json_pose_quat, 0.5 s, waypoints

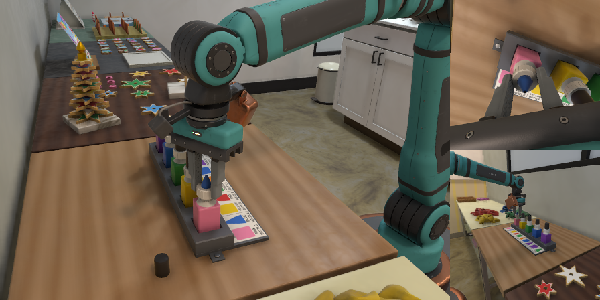R 676 266 109, 1 0 -100, 73 -68 1, 32. Base. Camera 717 821 454, -11 -89 -44, -99 12 2
{"arm": {"position": [0.676, 0.266, 0.109], "rotation": [0.002, 0.916, 0.400, 0.002], "gripper": 0.032}, "base": [0.000, 0.000, 0.000]}

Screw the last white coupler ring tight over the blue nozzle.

{"arm": {"rotation": [0.002, 0.812, 0.583, -0.001], "gripper": 0.047}}
